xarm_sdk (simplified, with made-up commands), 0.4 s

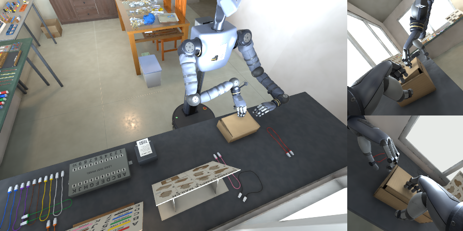R 450 59 100, 16 0 -99, 99 1 16, 72, tips 15 5 125, 21 90 125, 4 94 125, -12 90 121, -27 89 109. L 508 170 97, 1 -64 -77, -2 77 -64, 31, tips 15 -20 125, 21 -73 125, 4 -59 122, -12 -75 122, -28 -77 109. Base. Camera 929 -693 1012, -55 25 -80, 39 92 2
right.set_servo_cartesian([449.8, 58.7, 100.2, 170.8, -0.1, 90.5])
right.set_gripper_position(639)
right.move_thumb(14.6, 4.8, 124.6)
right.move_index(21.0, 90.1, 125.5)
right.move_middle(4.2, 93.7, 125.1)
right.move_ring(-12.3, 89.6, 121.3)
right.move_little(-26.8, 89.4, 109.0)
left.set_servo_cartesian([508.3, 169.8, 97.1, -140.5, -0.4, -178.8])
left.set_gripper_position(274)
left.move_thumb(15.4, -20.0, 124.6)
left.move_index(21.2, -72.6, 125.4)
left.move_middle(4.2, -59.3, 122.5)
left.move_ring(-12.2, -74.6, 121.9)
left.move_little(-28.0, -77.0, 109.2)
base.move(0.0, 0.0, 0.0)

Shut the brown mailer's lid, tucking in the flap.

right.set_servo_cartesian([442.8, 58.5, 77.4, 172.1, 0.0, 90.4])
right.set_gripper_position(646)
right.move_thumb(14.6, 3.8, 124.5)
right.move_index(21.0, 90.6, 125.3)
right.move_middle(4.2, 91.9, 124.8)
right.move_ring(-12.3, 90.4, 121.3)
right.move_little(-27.4, 91.2, 109.1)
left.set_servo_cartesian([508.7, 176.4, 109.9, -140.6, -0.5, -178.8])
left.set_gripper_position(340)
left.move_thumb(15.5, -19.9, 124.6)
left.move_index(21.1, -73.9, 125.3)
left.move_middle(4.2, -73.5, 125.3)
left.move_little(-27.9, -77.1, 109.2)
